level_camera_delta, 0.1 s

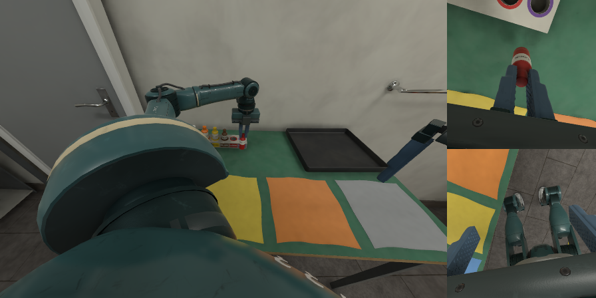R 273 172 89, 0 100 0, 50 0 -87, 110. L 90 400 556, 0 100 0, 100 0 0, 13. Base. Head 60 41. Camera 521, 0 66 75, 100 0 0

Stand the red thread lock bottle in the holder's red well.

R500500500 L493480515500500500487 B500500500 E499500
